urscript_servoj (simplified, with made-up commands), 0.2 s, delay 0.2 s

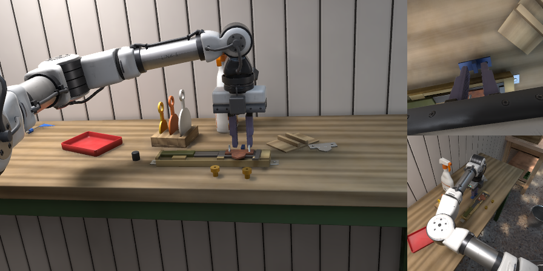R joints -68 89 83 93 -89 -97 99, 745 206 30, 0 0 -100, 83 -55 0, 21. Torso joints 527. Base. Camera 342 -650 401, 32 88 -35, 92 -37 -9
servoj([-1.1934, 1.5448, 1.4467, 1.6239, -1.5473, -1.6961, 1.7306])
rq_move(205)
set_torso([0.527])
set_base([0.000, 0.000, 0.0000])

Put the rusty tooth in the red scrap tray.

servoj([-1.2115, 1.5879, 1.3942, 1.7808, -1.6216, -1.7408, 1.5829])
rq_move(164)
